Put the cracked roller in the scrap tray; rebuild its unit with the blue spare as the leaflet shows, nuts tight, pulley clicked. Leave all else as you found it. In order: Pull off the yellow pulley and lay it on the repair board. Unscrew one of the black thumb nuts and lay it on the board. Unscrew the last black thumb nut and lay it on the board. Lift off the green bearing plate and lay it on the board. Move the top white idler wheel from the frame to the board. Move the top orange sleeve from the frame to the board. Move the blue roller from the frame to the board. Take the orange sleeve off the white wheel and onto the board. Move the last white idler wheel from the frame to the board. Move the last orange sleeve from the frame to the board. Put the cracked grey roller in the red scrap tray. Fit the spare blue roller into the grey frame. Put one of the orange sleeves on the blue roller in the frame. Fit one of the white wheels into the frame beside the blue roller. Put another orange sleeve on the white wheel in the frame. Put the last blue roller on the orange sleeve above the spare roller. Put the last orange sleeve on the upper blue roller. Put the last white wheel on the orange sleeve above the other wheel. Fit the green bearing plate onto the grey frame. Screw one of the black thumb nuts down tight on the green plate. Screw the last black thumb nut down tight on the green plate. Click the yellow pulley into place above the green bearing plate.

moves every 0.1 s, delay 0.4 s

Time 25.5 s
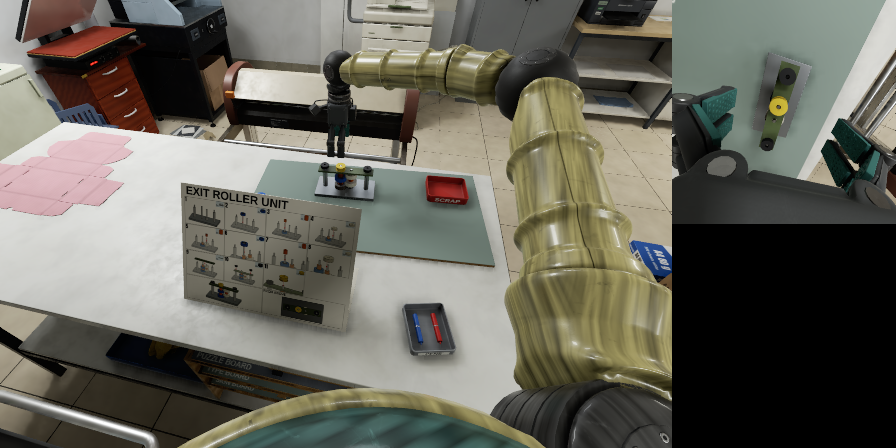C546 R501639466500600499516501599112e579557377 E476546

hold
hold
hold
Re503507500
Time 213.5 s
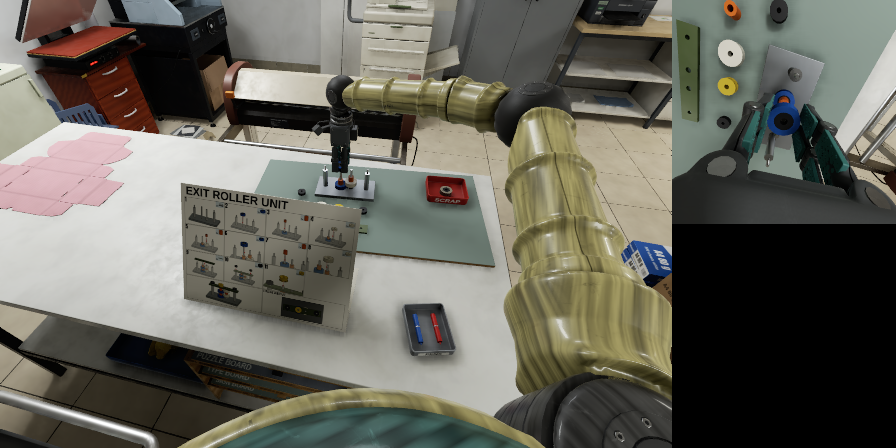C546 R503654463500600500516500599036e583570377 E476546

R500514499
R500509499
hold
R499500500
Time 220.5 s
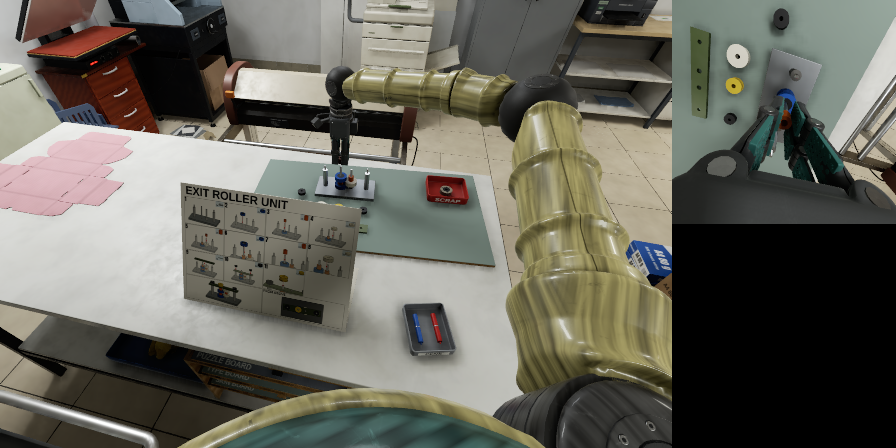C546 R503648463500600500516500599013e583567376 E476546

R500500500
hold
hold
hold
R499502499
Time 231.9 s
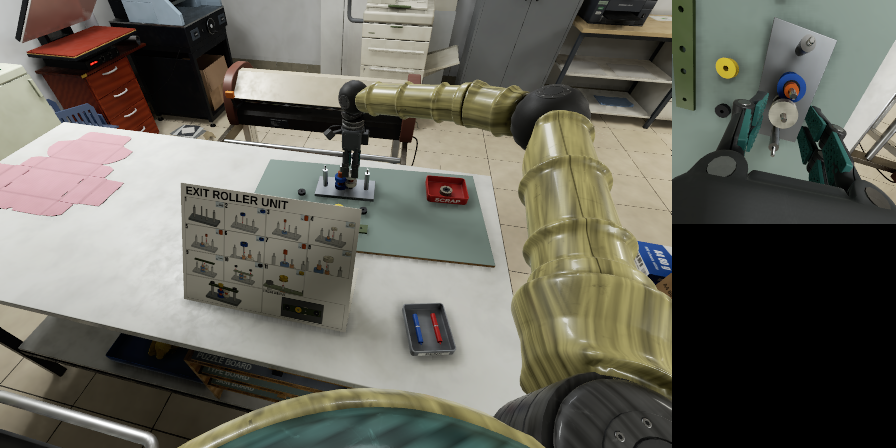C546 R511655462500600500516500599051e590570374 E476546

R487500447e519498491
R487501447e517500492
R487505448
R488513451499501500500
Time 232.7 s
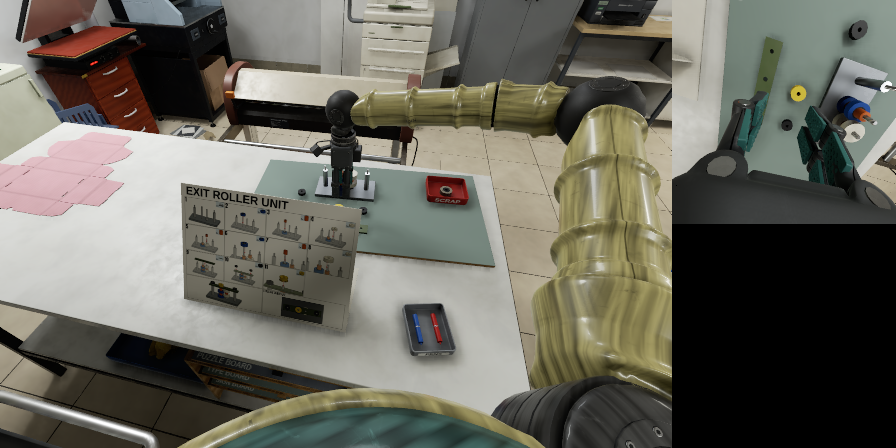C546 R502649426500600501516499599051e604565368 E476546

R499513499
R499504498
hold
hold
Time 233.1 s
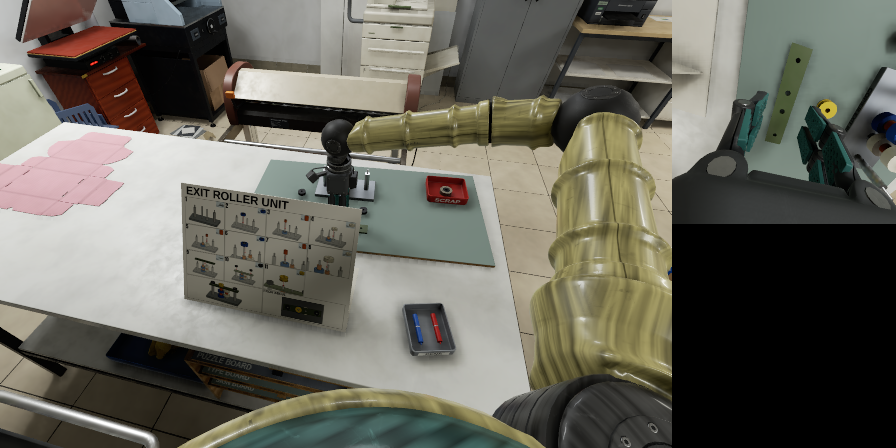C546 R500663418500600500517500599051e604569368 E476546

R500501500
hold
hold
hold
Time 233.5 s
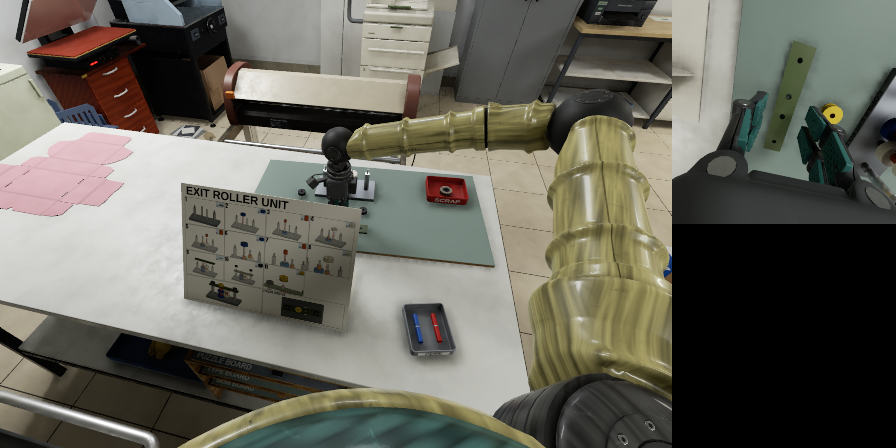C546 R500666418500600500517500599051e603570369 E476546

R499507500
R499515501
R499519501e497512502
R500517500e499511501
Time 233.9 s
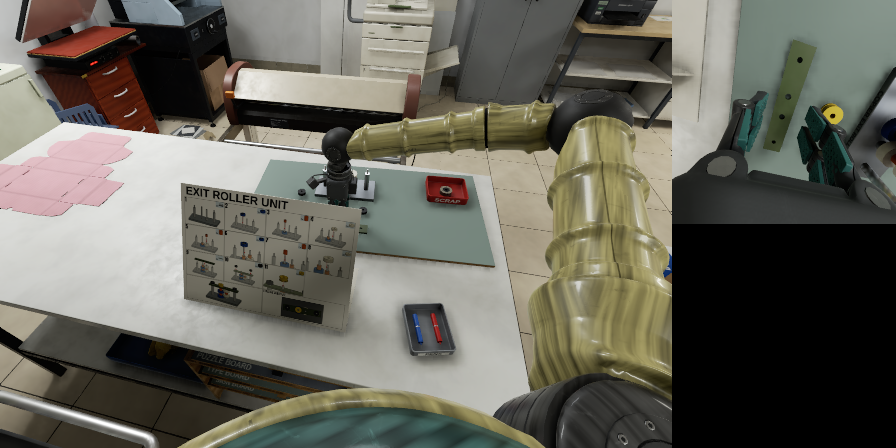C546 R500667418500600500517500599051e603570369 E476546

R500514499
R500509500
R500505499
hold
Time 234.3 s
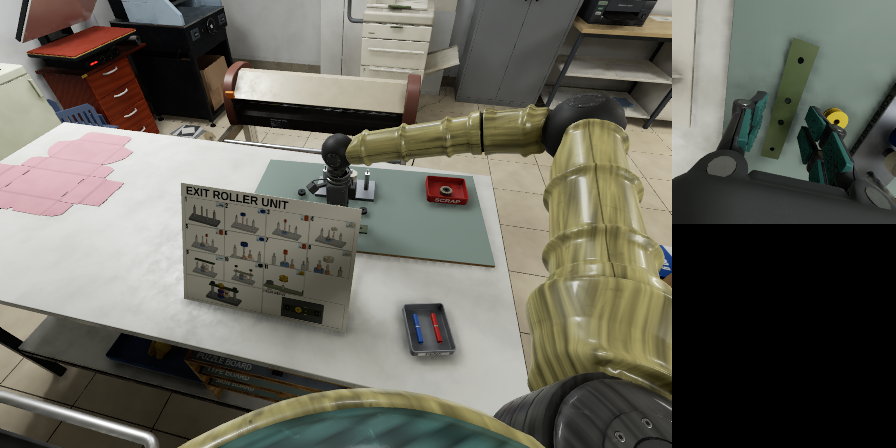C546 R500672418500600500517500599051e602573369 E476546

hold
hold
R499500500500500500460
R499500500500500500460
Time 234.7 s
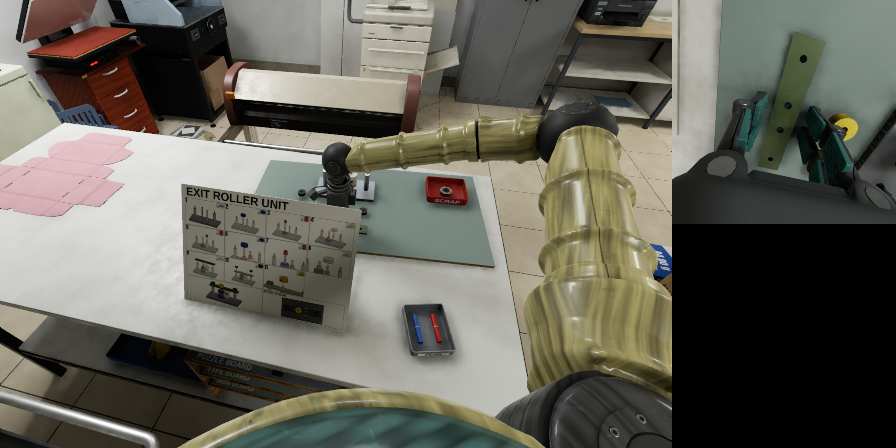C546 R500677418500600500517500599051e601576370 E476546

R499500499500500500460
R500500499500500500468
hold
hold
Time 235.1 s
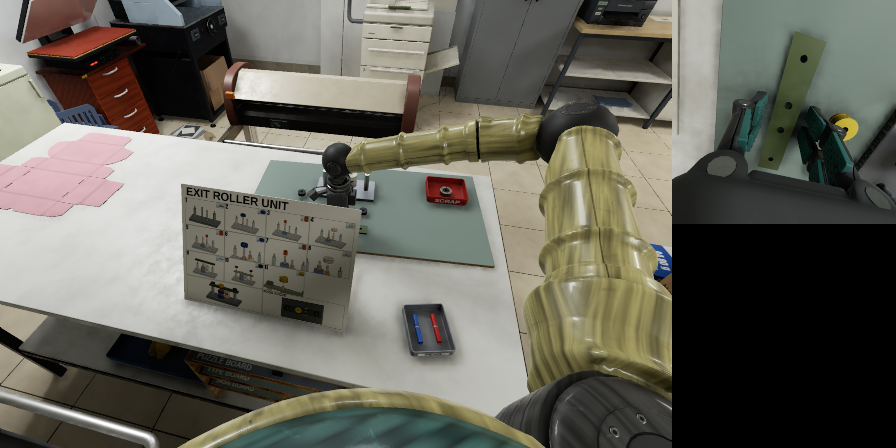C546 R500677418500600500517500599048e601576370 E476546

R500497500
R500491500
R499484499
R499479499
R500471502
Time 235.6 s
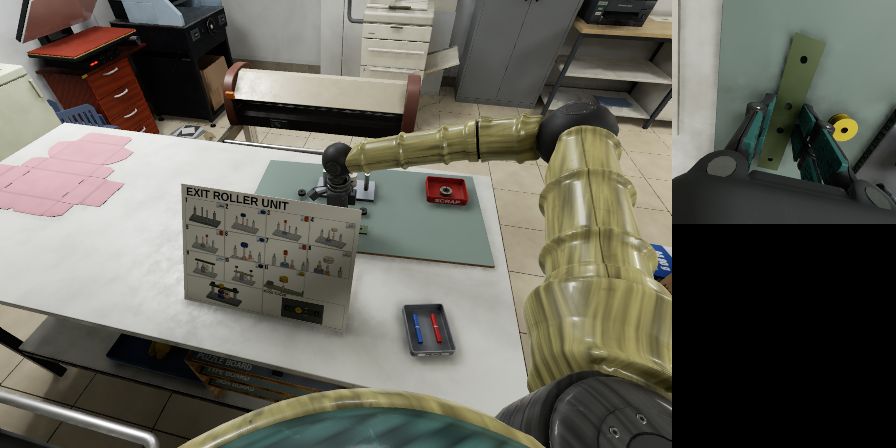C546 R500677418500600500517500599032e601576370 E476546

R500461505
R501457512
R503459523
R504467535e494493502
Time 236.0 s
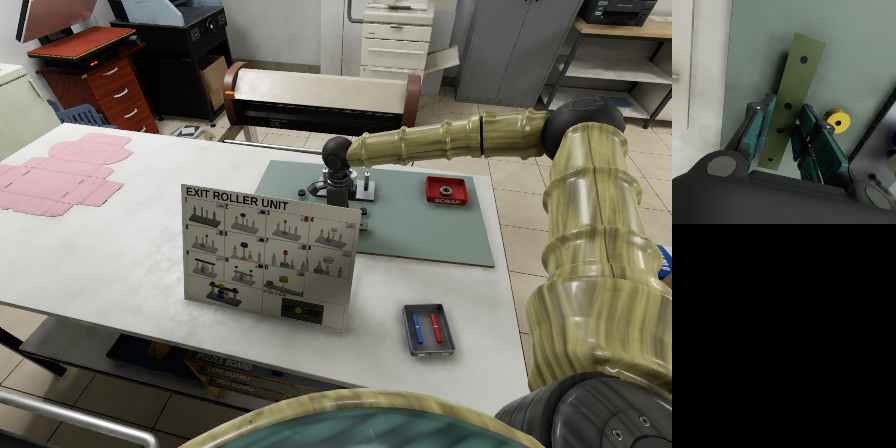C546 R500671418500600500517500599032e603573369 E476546

R505478544
R506489549500499499500
R507495551
R506499549
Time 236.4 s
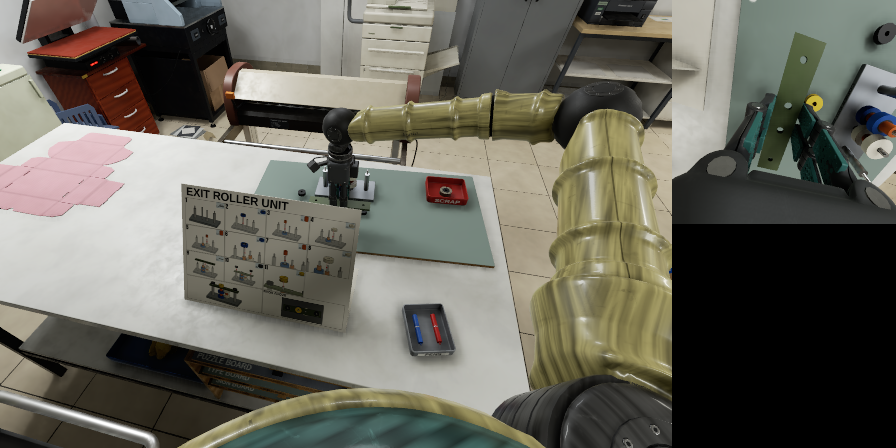C546 R501654424500600500517500599032e604566368 E476546

R506499547
R505502539
R504506526
R502507513
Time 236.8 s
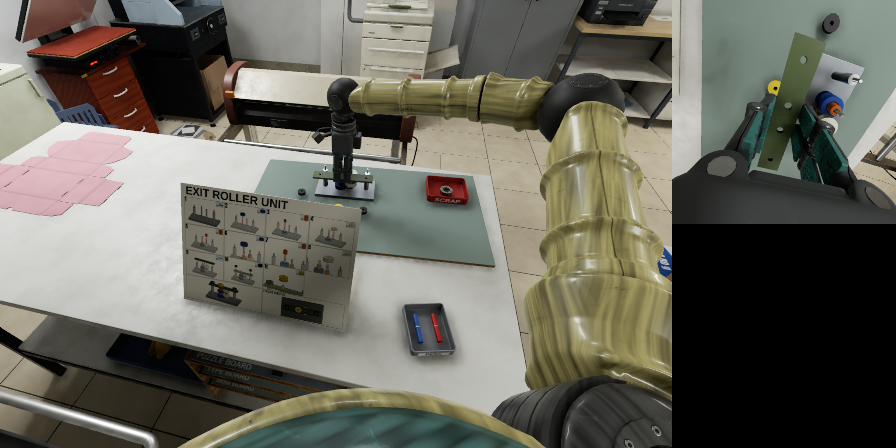C546 R504647444500600499516501599032e596565371 E476546

R500505504
R500503500
hold
R499501499
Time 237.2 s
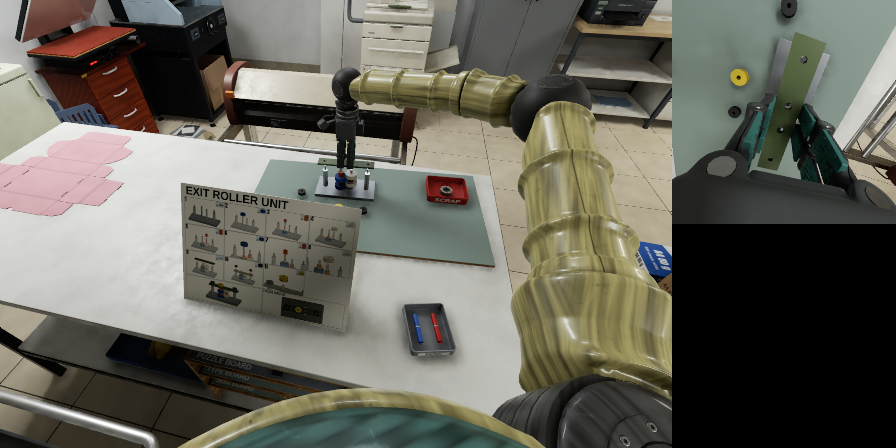C546 R507648461500600499516501599032e588567375 E476546

hold
hold
hold
R500501499
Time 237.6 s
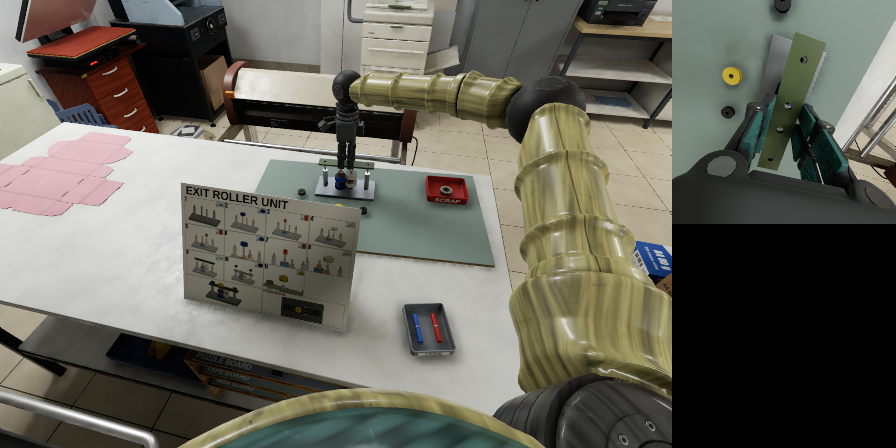C546 R507650462500600500516500599032e587568375 E476546

R500503500
R500504500
R499504499
R499505499
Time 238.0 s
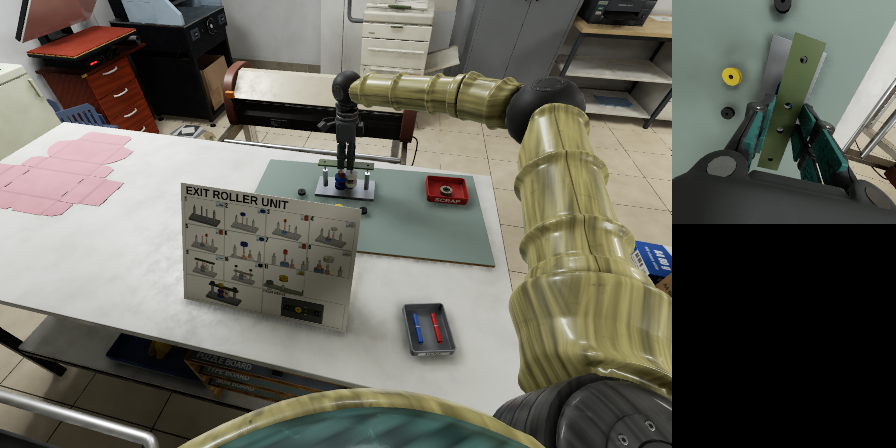C546 R507650462500600500516500599032e587568375 E476546

R499505499
hold
R500500500
hold
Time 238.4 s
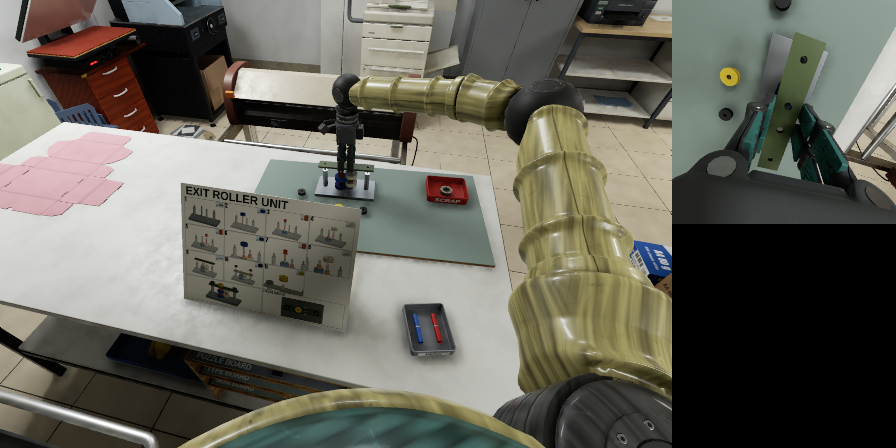C546 R507653462500600500516500599032e586569375 E476546

hold
R499502499
R499506499
R500507500
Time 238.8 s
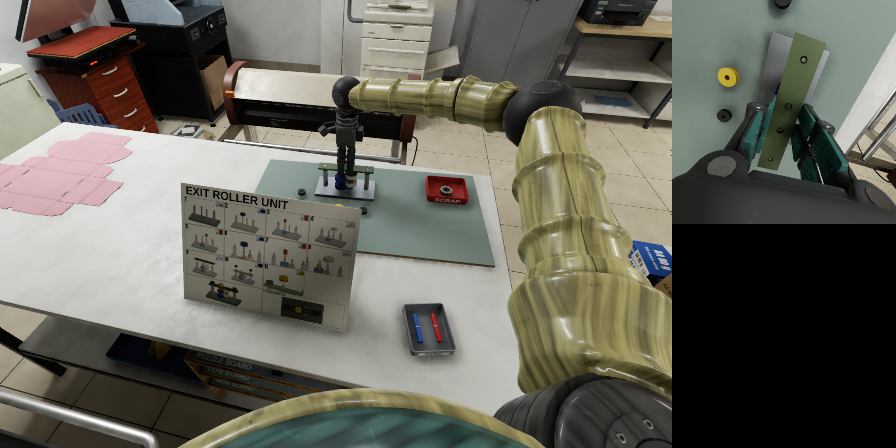C546 R507654462500600500516500599032e586569376 E476546

R500504500
R499502499
hold
R500500499
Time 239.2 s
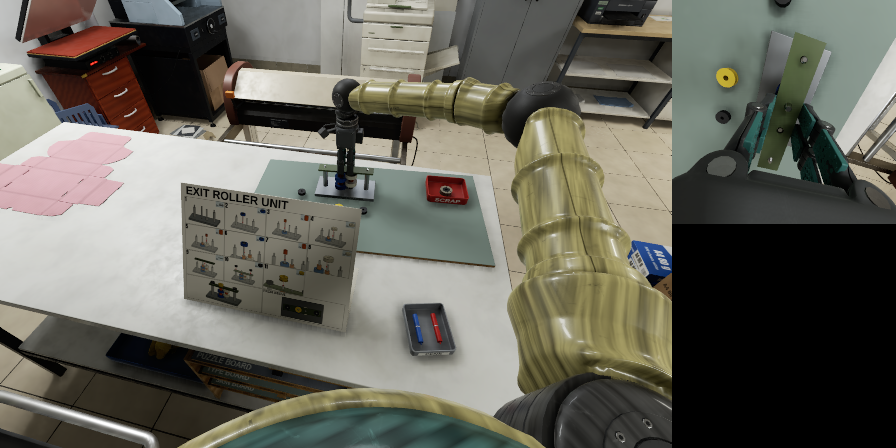C546 R507656462500600500516500599032e586570376 E476546

R500500499500500500500
R500500499500500500511
hold
hold
hold
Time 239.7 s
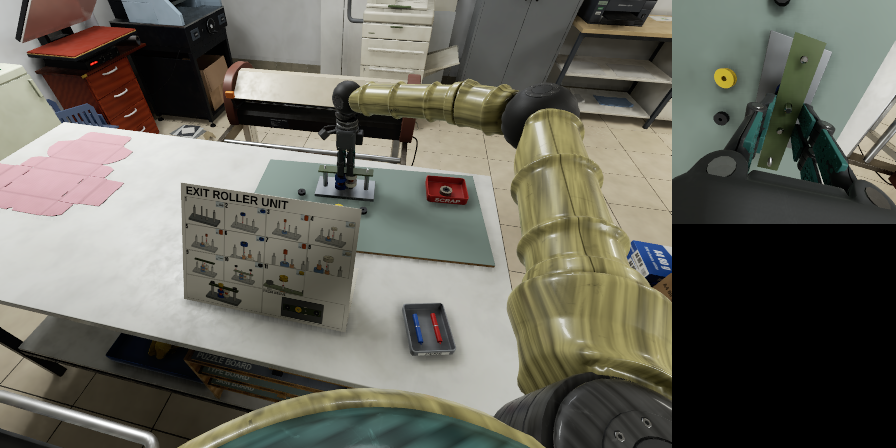C546 R507657463500600500516500599032e586571376 E476546

R499497500
R500487500
R497477499
R483478496e493494502
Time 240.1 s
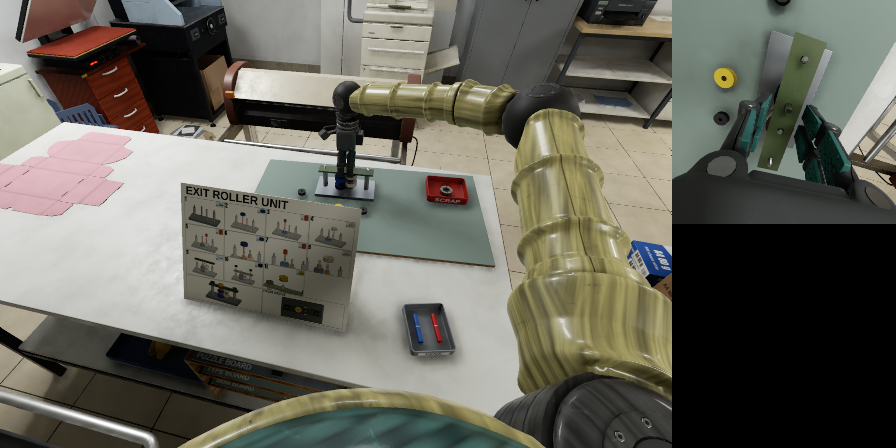C546 R507657462500600500516500599043e586571376 E476546

R467486493
R457495492
R452498492
R452500491
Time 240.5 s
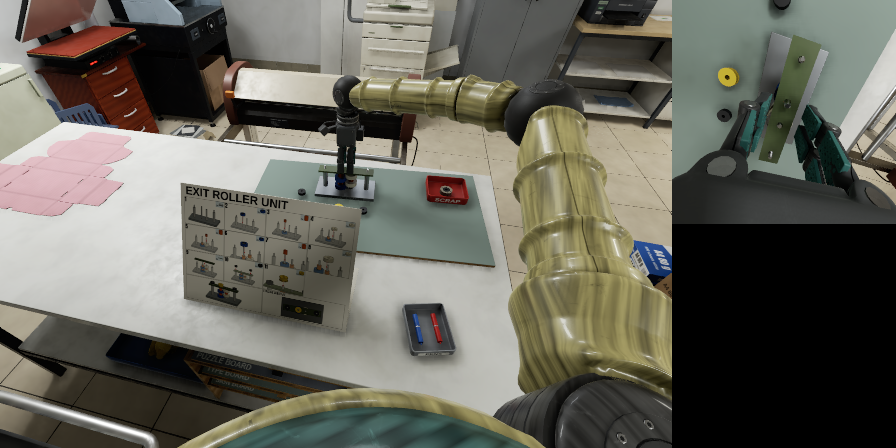C546 R507652462500600500516500599043e586568375 E476546

R453501491
R457511492
R464522494
R480531496
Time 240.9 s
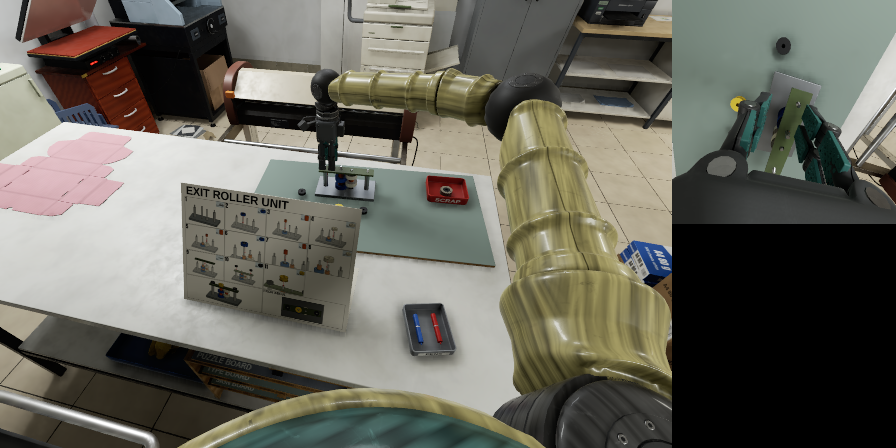C546 R490648460500600500516500599043e576567378 E476546

R494534498
R501527500
R501517500
R499509499
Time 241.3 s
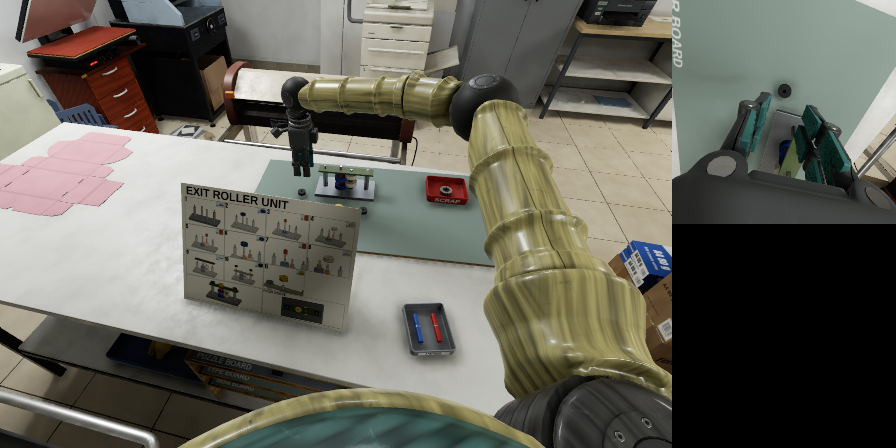C546 R472653457500600500516500599043e562570382 E476546

R499504499
hold
hold
hold
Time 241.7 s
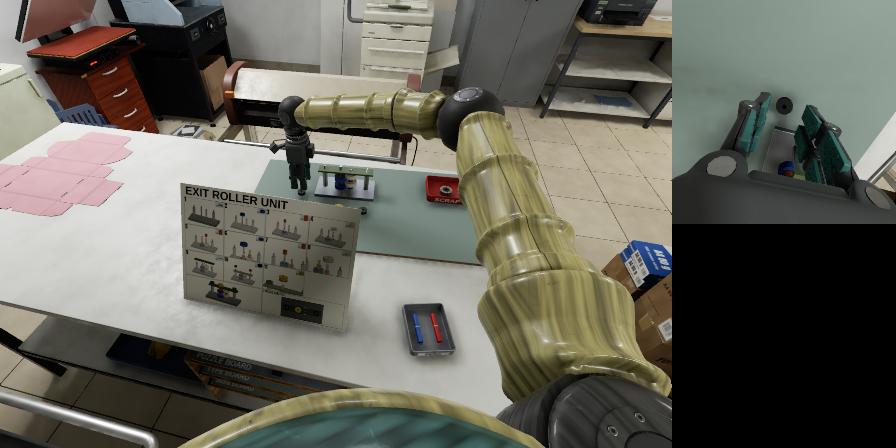C546 R470665457500600500516500599043e559575382 E476546

hold
R499507499
R500514500
R500517500
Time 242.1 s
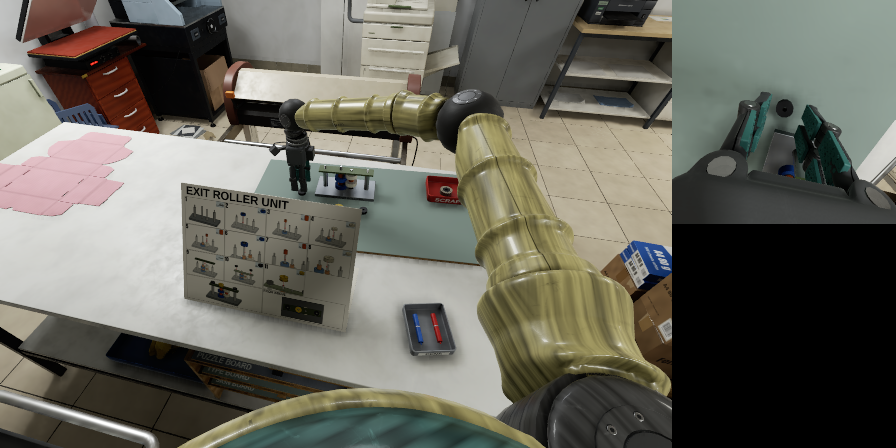C546 R470666457500600500516500599043e559576382 E476546

R500515500
R500512500
R500508500
hold
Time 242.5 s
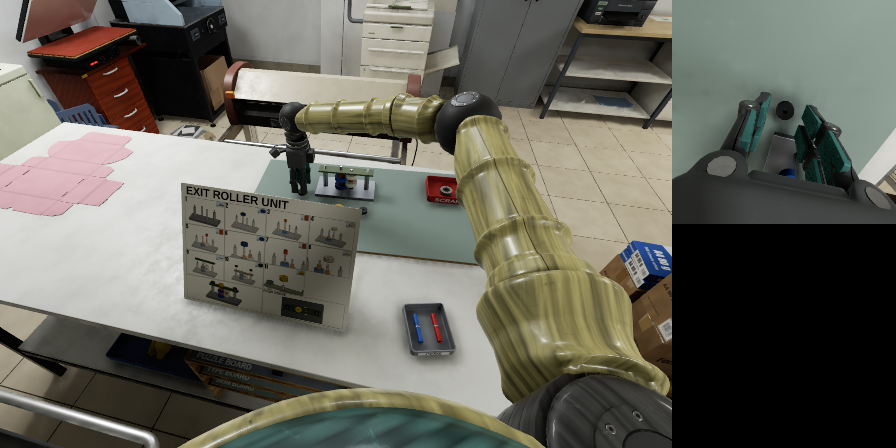C546 R470669457500600500516500599043e558577382 E476546

R499501499
hold
hold
R500499499500500500460
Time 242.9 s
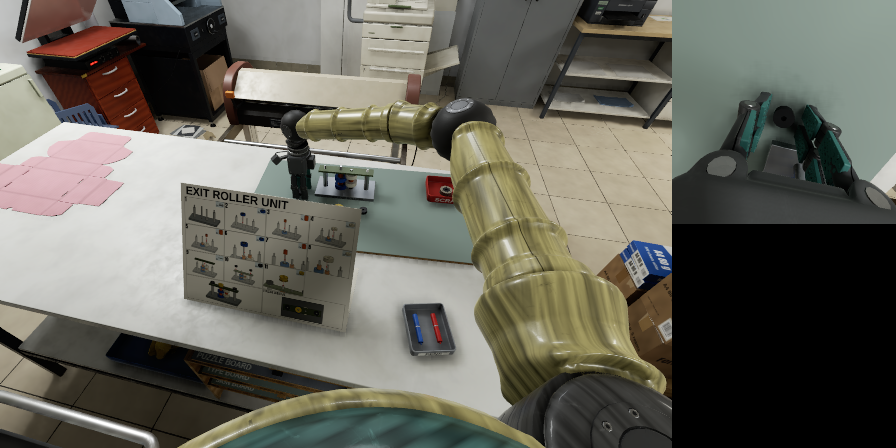C546 R470675457500600500516500599043e557580382 E476546

R500499499500500500460
R500500500500500500460
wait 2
R499499499500500500460
hold
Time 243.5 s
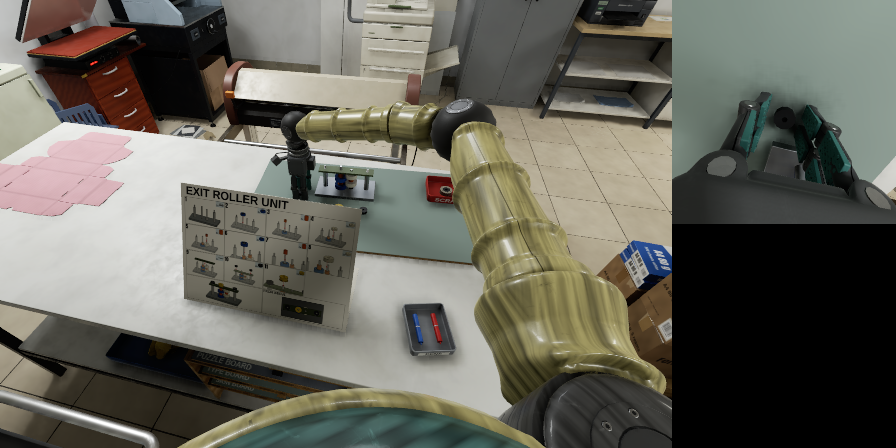C546 R470675457500600500516500599043e557580382 E476546

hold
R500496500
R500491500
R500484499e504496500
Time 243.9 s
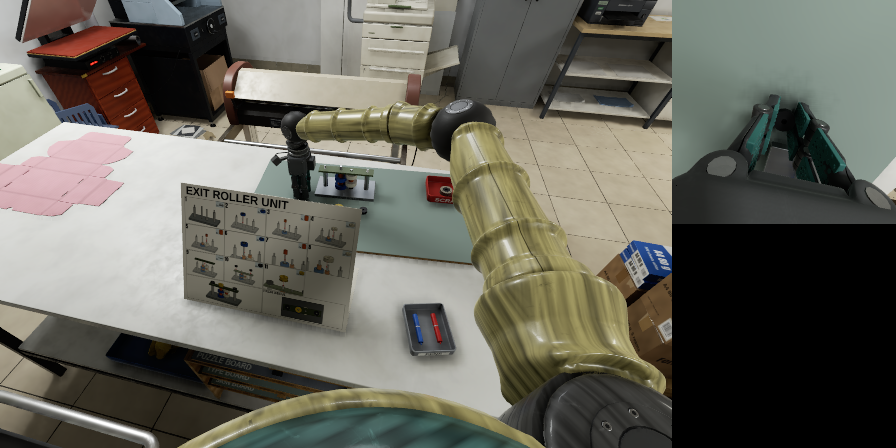C546 R470675457500600500516500599022e557580382 E476546

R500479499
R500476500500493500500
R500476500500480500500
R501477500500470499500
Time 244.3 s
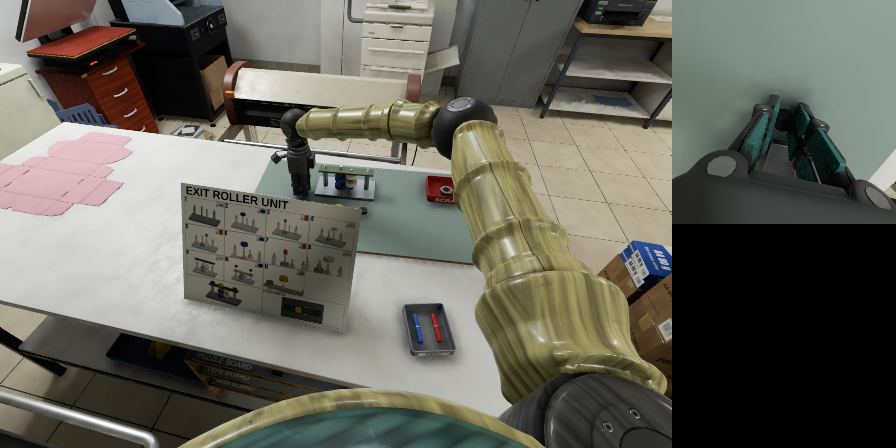C546 R470673457500600500516500599021e557579382 E476546

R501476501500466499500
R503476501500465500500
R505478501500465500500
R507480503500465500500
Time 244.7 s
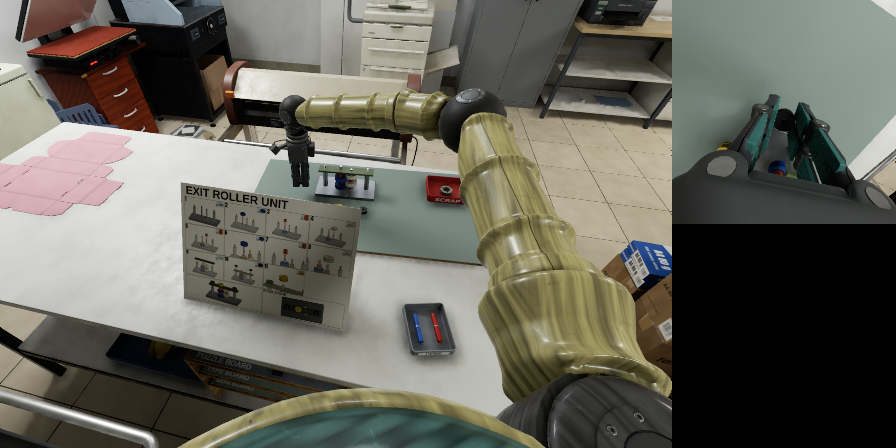C546 R471663457500600500496500600023e560575382 E476546

R509482504499465500500
R511485505499465499500
R513488506500465499500
R517492507500465500500
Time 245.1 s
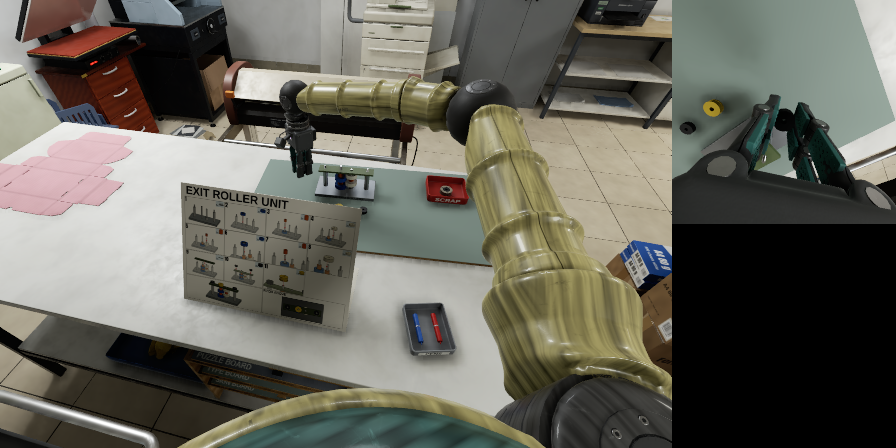C546 R472653458500600501445499584021e562571382 E476546

R522496509500465500500
R524499510500466500500
R523500510500467500500
R518503508500473500500
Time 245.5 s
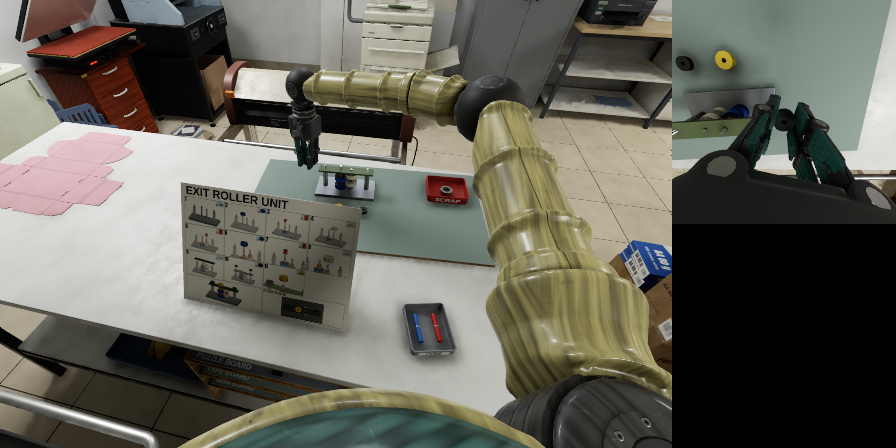C546 R478647460500600500410500544021e565569381 E476546

R511508504500483500500
R505509501501491500500
R501506501
R499502500
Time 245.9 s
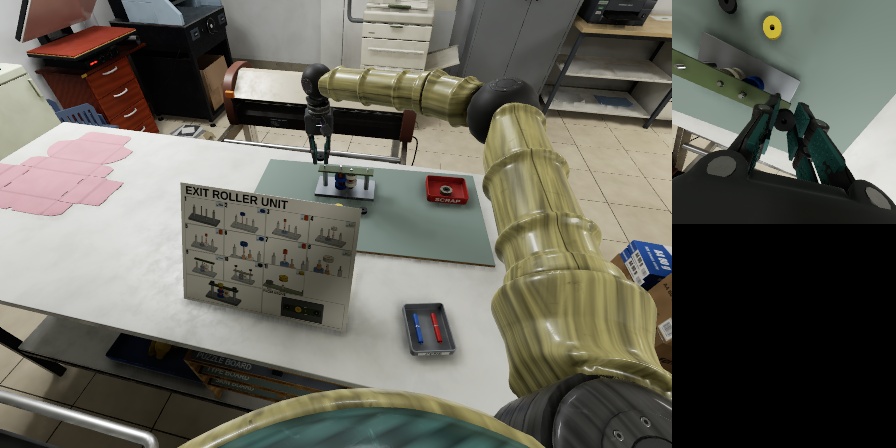C546 R488647464500600500400500495021e571570380 E476546

hold
R500500499
hold
hold
